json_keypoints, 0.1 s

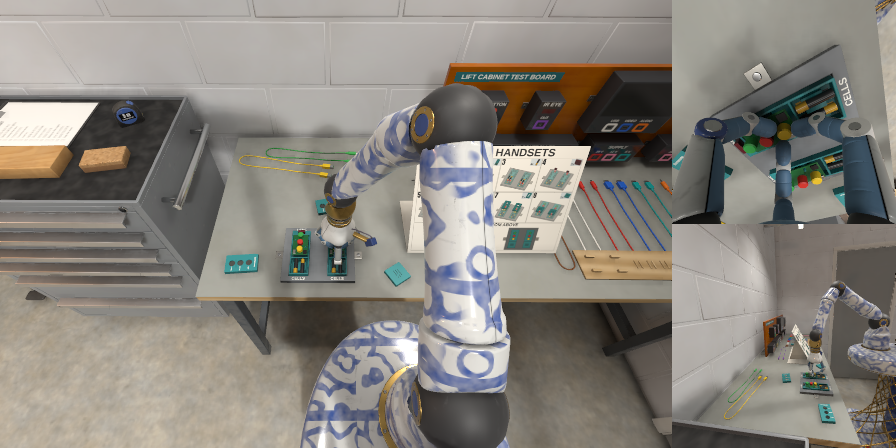R 465 150 31, 1 4 -100, -51 86 3, 19, tips 0 -18 132, 15 9 132, -15 8 132. Base. Camera 13 151 795, 58 0 -82, 0 -100 0
{"arm": {"points": [463.6, 145.1, 151.2, 475.0, 132.9, 30.7, 454.9, 166.4, 31.8], "thumb": [0.0, -17.8, 132.4], "index": [15.1, 8.7, 132.2], "middle": [-15.4, 8.1, 132.1]}, "base": [0.0, 0.0, 0.000]}

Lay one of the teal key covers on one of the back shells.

{"arm": {"points": [464.7, 146.1, 162.0, 475.1, 132.6, 41.5, 454.8, 166.6, 42.5], "thumb": [0.0, -17.2, 132.5], "index": [15.3, 9.0, 132.4], "middle": [-15.6, 8.3, 132.3]}, "base": [0.1, 0.0, 0.000]}
